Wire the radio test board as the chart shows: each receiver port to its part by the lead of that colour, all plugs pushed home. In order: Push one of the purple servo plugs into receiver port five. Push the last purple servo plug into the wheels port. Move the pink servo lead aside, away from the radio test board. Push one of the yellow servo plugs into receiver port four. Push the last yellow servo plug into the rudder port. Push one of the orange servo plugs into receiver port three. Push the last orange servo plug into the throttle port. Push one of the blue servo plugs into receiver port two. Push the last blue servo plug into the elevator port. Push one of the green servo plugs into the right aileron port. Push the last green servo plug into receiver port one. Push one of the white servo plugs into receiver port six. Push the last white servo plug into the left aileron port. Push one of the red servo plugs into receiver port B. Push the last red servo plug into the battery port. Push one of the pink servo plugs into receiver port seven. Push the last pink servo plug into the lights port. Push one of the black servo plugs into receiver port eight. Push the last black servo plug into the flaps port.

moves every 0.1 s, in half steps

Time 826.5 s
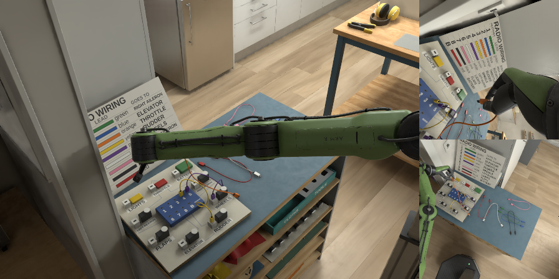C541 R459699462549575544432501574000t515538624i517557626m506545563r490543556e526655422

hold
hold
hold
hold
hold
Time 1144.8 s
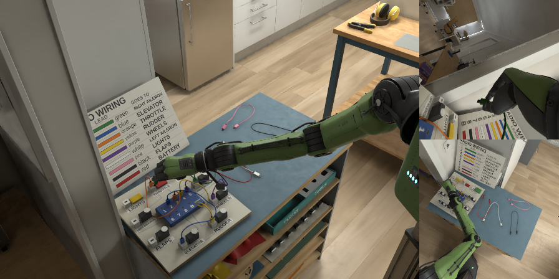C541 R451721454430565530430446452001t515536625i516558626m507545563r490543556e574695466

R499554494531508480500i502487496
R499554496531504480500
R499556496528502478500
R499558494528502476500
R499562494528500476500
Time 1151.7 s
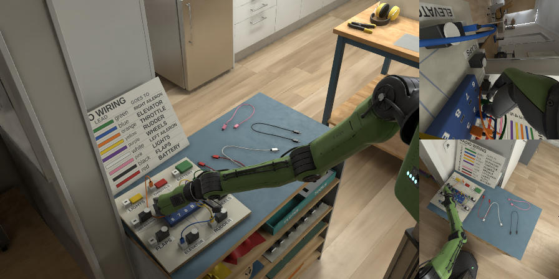C541 R451752454451566558421495439005t515533624i516563626m507544570r490541563e562700446

R504498501t500495501m500500502
R506494499m500500502r500500501
R509480494500500498500m500500502r500500501
R512464488i500499500m500500502
R517450480
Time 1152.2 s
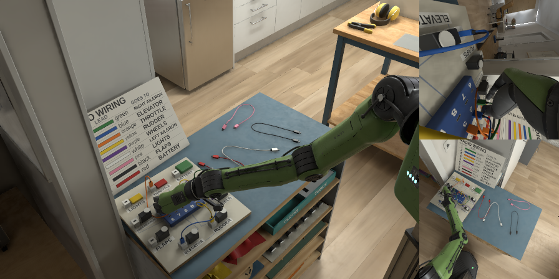C541 R452748453452566558421496439009t516529625i516562626m506544573r490540566e565700447

R520444476t500501500
R515460481t500503500
R506482491
hold
hold
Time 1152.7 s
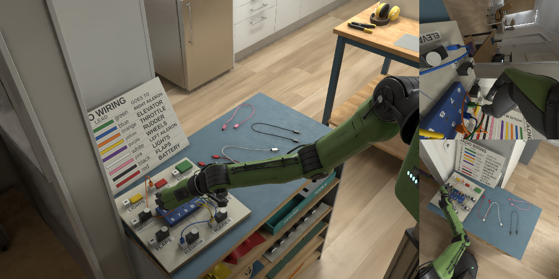C541 R455740449452566557421496439006t516531625i516561626m506544574r490540566e568701449

R503474495500500502500
R508446490
R511426486500502502500
R511426486
R506450491
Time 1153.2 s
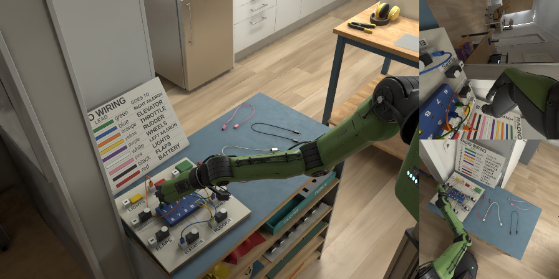C541 R457727447452565558421495439006t516532625i516561626m506544574r490541566e569701451

hold
R500500500500500500500
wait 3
R500498500
hold
hold
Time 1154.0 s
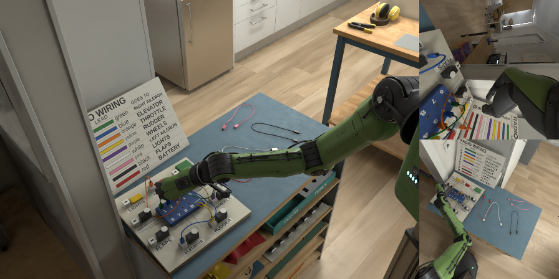C541 R457725446452565558420495440006t516532625i516561626m506544574r490540566e569701452

R502500500
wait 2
Rt499499500i499502500
Rt499490502i499513502
Rt499474502i499529502
Rt500463500i499536499
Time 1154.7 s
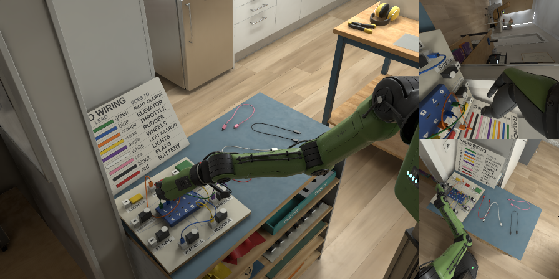C541 R458725446452565558420495440023t514522627i515575628m506544574r490541566e569701452

Rt501466497i501530496
hold
Ri501507498
Rt500497499
hold
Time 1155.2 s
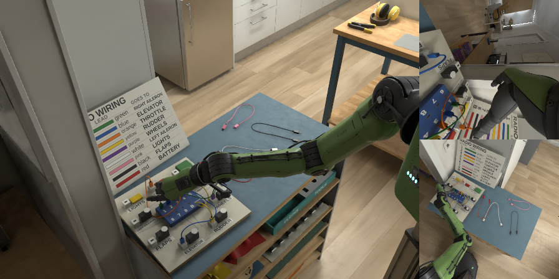C541 R458725446452565558420495440071t515488623i515605624m506544574r490540566e569701452

R510494508497498507500t500512501i500491501
R527486521490496520500t500516500i500489501
R544480536485492527500t500514499i500488501
R552478545481484528500t500510493i500487491
R554482549482478522500t500512486i500487486
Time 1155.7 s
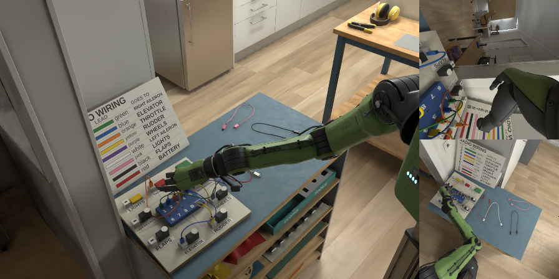C541 R465721452438561549426477436046t516505622i515589624m506544574r490540566e581696468

R554490547482470514500t500511485i500488484
R550494545484466503500t501511489i501490490
R545498544487466494500t501511495i501490496
R543500543488466488500t501510498i501491499
R540502539489468484500t501510499i501492500
